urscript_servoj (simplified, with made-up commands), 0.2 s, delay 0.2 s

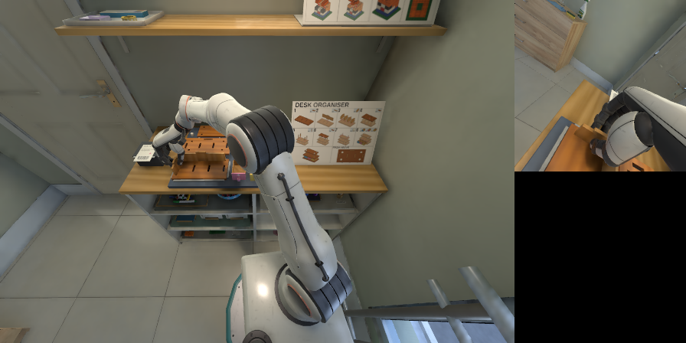R joints -30 33 79 27 57 -90, 598 457 79, -1 5 -100, 16 99 4, 11, tips 21 49 176, 34 81 177, 9 82 177, -14 60 80, -31 59 72. Torso joints 393. Base. Camera 18 149 655, 64 -8 -77, -12 -99 0
servoj([-0.5200, 0.5827, 1.3868, 0.4708, 0.9943, -1.5626])
rq_move(234)
set_thumb([0.021, 0.049, 0.176])
set_index([0.034, 0.081, 0.177])
set_middle([0.009, 0.082, 0.177])
set_ring([-0.014, 0.060, 0.080])
set_little([-0.031, 0.059, 0.072])
set_torso([0.393])
set_base([0.000, 0.000, 0.0000])

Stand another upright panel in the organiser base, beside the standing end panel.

servoj([-0.5201, 0.5771, 1.3821, 0.4625, 1.0031, -1.5566])
rq_move(218)
set_thumb([0.021, 0.046, 0.177])
set_index([0.034, 0.087, 0.178])
set_middle([0.009, 0.087, 0.178])
set_ring([-0.014, 0.058, 0.088])
set_little([-0.031, 0.056, 0.079])
